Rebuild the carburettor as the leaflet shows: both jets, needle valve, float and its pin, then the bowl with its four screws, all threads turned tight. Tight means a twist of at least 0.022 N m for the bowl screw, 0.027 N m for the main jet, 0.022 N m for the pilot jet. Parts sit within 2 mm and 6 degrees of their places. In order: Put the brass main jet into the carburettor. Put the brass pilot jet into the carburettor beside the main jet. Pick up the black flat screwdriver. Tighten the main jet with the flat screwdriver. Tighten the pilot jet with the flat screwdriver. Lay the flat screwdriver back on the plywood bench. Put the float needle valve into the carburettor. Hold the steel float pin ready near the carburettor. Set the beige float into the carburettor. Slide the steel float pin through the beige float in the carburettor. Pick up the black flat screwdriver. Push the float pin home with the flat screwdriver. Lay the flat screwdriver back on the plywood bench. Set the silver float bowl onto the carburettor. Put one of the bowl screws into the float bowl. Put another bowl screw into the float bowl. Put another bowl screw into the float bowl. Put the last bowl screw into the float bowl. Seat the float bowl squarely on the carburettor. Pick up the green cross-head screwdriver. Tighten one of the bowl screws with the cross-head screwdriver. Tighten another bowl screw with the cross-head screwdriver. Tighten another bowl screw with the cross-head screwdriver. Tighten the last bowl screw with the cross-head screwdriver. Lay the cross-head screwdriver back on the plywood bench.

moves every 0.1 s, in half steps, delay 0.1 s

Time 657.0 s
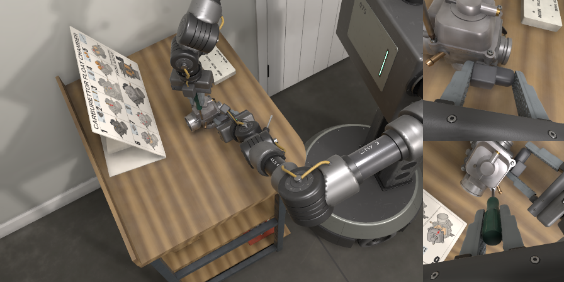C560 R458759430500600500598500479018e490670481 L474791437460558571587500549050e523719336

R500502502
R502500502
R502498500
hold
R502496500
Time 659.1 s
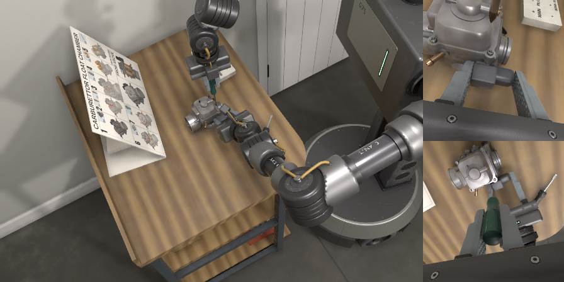C560 R472747436500600500593500538018e495656490 L474791437460558572587500548050e523719336

R568478527500416498500
R568478527500416500500
R568478528500418500500
R568480528500418500500e529462530
R566480526500416498500e532462528
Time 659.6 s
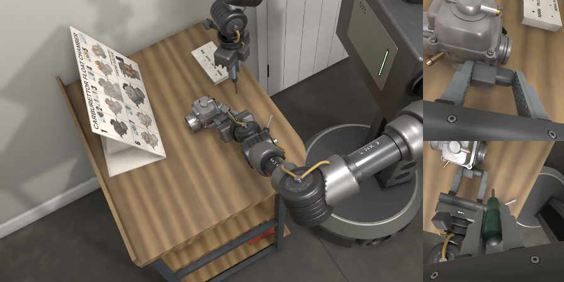C560 R488742442500600500545500589018e501647498 L474791437460558572587500549050e523719336

R561480525500416498500
R549484521500418498500
R534492516500418500500
R517498507500418500500e511490504
R502504500500418500500e509494497
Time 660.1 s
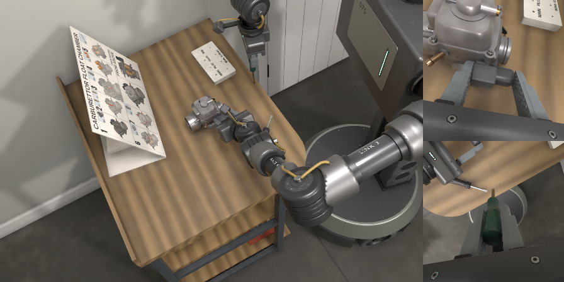C560 R501738447500600500476500597018e507640504 L474791437460557572587500549050e523719336

R487508496500416500500
R473514493500416500500
R460518487500416500500
R454522486500418500500e488510474
R450522483500416502500
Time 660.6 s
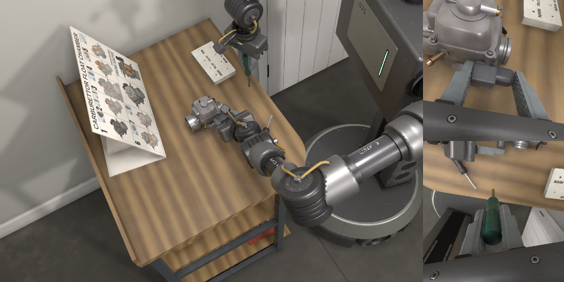C560 R494742445501600500415500553018e506641500 L474791437460558572587500549050e523719336

R450522483500414502500e477524480
R450522483500416502500e473532483
R448524485500416500500e468540486
R448522485500416500500e475532481
R452522483500416500500e473536483
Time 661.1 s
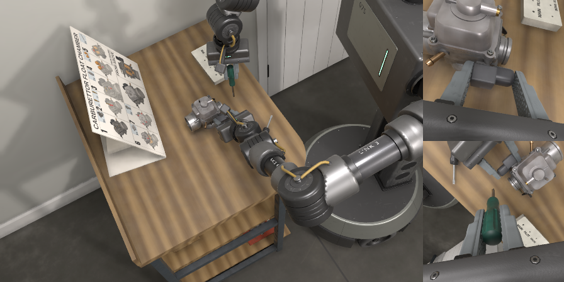C560 R483747441500600500400500491018e501647496 L474791437460557572587500549050e523719336

R452520483500418502500e479532480
R454522484500422502500e479536482
R460518487500434502500e485526483
R471512491500450500500
R485506495500472500500
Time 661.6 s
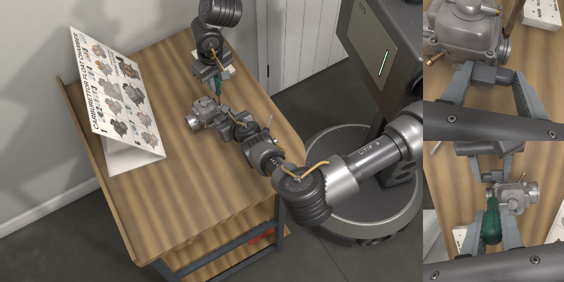C560 R471752438500600500427500432018e496655491 L474791437460557572587500549050e523719336

R496502499500488500500
R500500500
hold
hold
R500516498e487520502
R498532498e477536502
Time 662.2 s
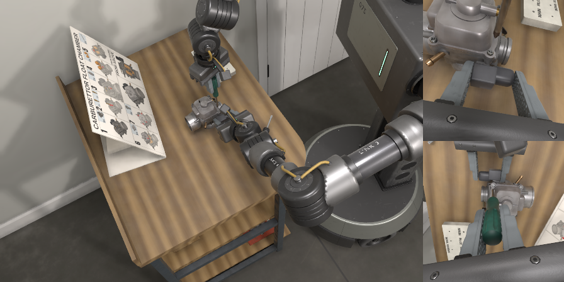C560 R470753437500600500431500428018e495656490 L474791437460558572587500549050e523719336

R498530500
hold
R500500500
R502500500
R500502500
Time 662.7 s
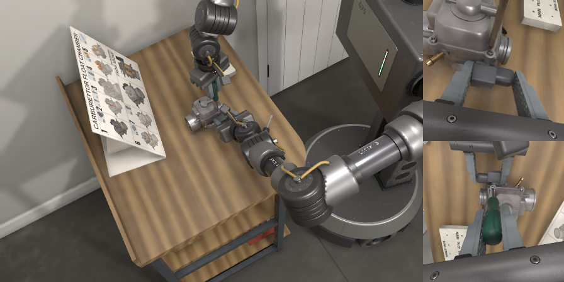C560 R470757437500600500431500428018e492660491 L474791437460557572587500549050e523719336

R500504500
R500506500
R502508500
R502508502
hold
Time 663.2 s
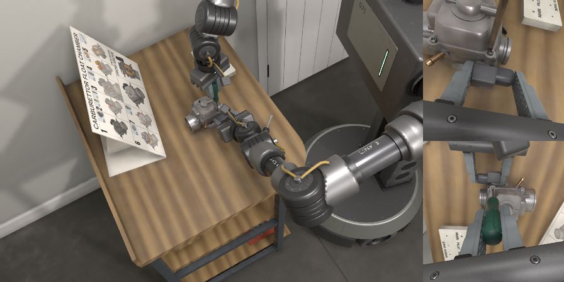C560 R470758437500600500431500428018e492661490 L474791437460557572587500549050e523719336

hold
R500500502
R502496502
R502494502
hold
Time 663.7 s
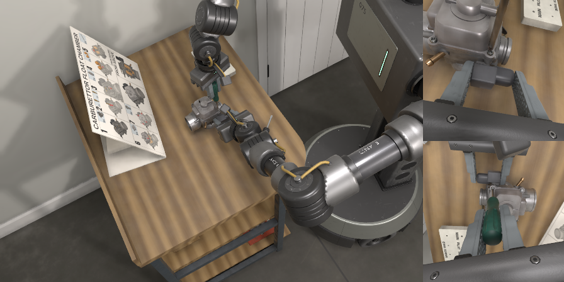C560 R470758437500600500431500428018e492661491 L474791437460558572587500549050e523719336

hold
R500500500
R498502500
R500504500
R500506500
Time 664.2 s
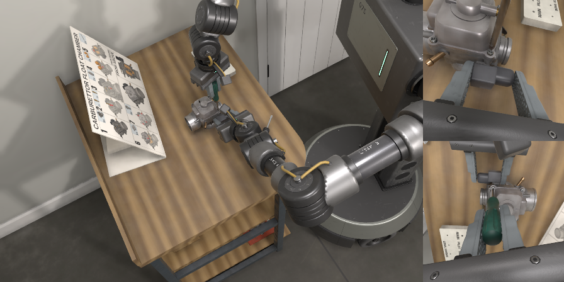C560 R470758437500600500431500428018e492661491 L474791437460558572587500549050e523719336

R502508500
hold
hold
R500504500500526500506
R500504500500554500500
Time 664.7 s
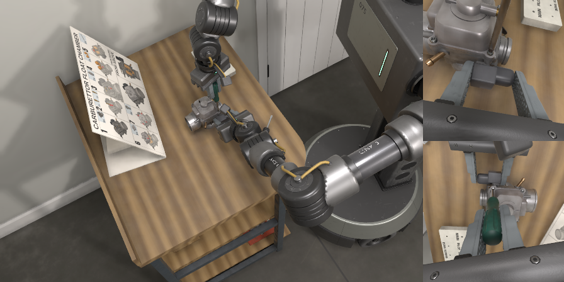C560 R470758437500600500427500431018e492661491 L474791437460557572587500549050e523719336

R500504500500570500500
R500504500500572500500
R500504500500572500500
R500504500498574500500
R500504500498574500500
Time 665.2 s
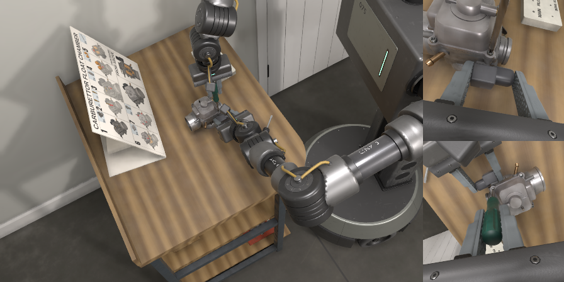C560 R470759437500600500401500484018e490665492 L474791437460557572587500549050e523719336

R502504500500574500500
R502504500500574500500
R502504500500572500500
R500502500500572500500
R500502500500574500500e493512503
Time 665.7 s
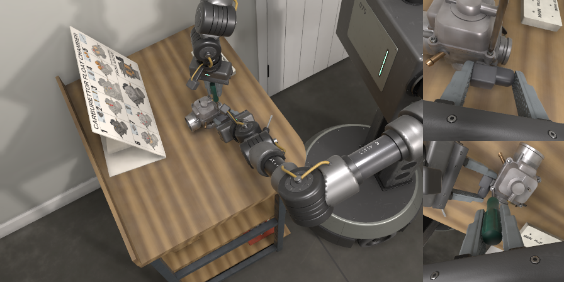C560 R471759437500600500407500538018e488668494 L474791437460557572587500549050e523719336

R502502500500574500500
R502502500500572500500
R502502498500572500500
R500502498498574498500e500502500
R500502498498574498500e504492499
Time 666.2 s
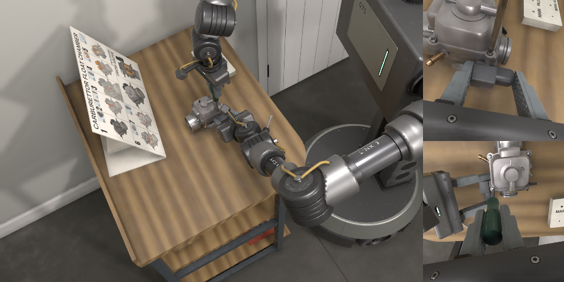C560 R471759437499600500445500584018e486671494 L474791437460557572587500549050e523719336

R502502498500574500500
R502502498500572500500
R502502498500572500500e498504500
R500502500498572498500e502496498
R500502498500572500500
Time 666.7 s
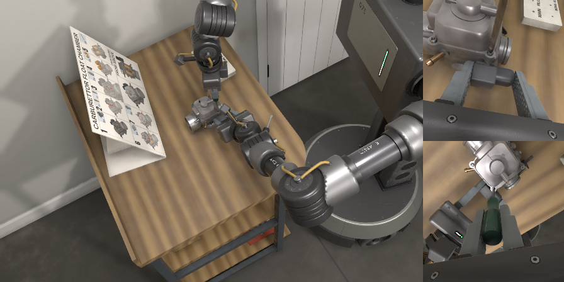C560 R471759437500600500510500599018e487670494 L474791437460557572587500549050e523719336

R500502498500572500500
R500502498500574500500e498504500
R500502498498572498500e500498500
R500502498498570500500
R500502498500572500500
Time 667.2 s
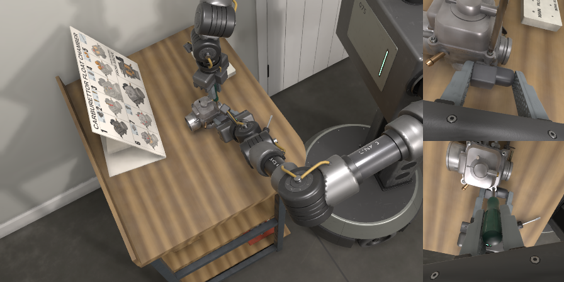C560 R471759437500600500565500576018e487671494 L474791437460557572587500549050e523719336

R500502498500570500500e500502500
R500502500498556498500e504490499
R500502500498538500500
R500502500498528500500
R500502500500526500500
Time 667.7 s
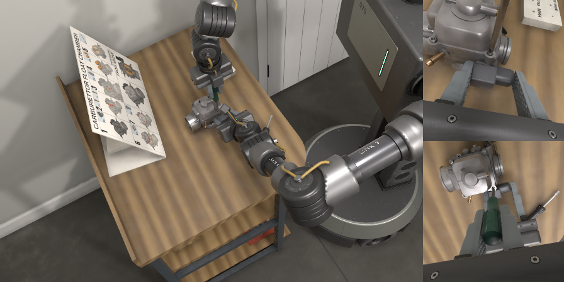C560 R471759437500600500590500544018e487670493 L474791437460558572587500549050e523719337

R500502500500526500500
R500502500500526500500
R500502500500526500500
R498502500500526498500
R498502500500526498500
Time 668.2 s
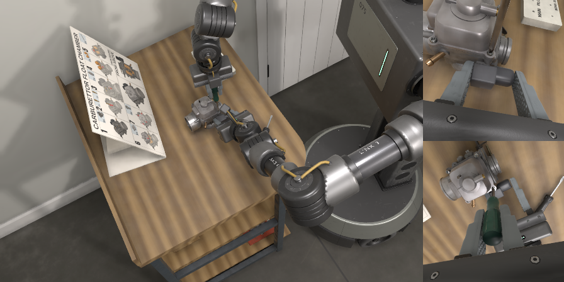C560 R471759436500600500598500522018e486672493 L474791437460558572587500548050e523719336

R500502500498524500500e502496500
R500504500498516500500
hold
R500504500500502500500
hold
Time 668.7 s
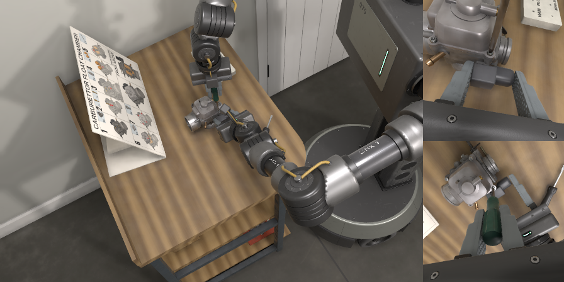C560 R471759436500600500599500510018e487671494 L474791437460557572588500548050e523719336

hold
hold
R500502500500508500500
R500502500500516500500
R500504500500520500500
R500502500500520500500
